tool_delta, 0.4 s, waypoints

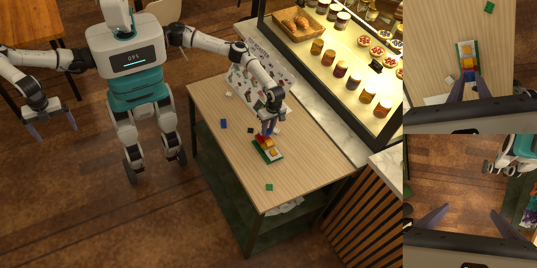R -593 996 764, 0 100 0, 92 0 39, 128. L 301 1234 944, 0 100 0, -91 0 -42, 31. Base. Camera 2146, -1 80 60, 100 2 0

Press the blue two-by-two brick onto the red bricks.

R500500499 L500499515500500500491 B500500500
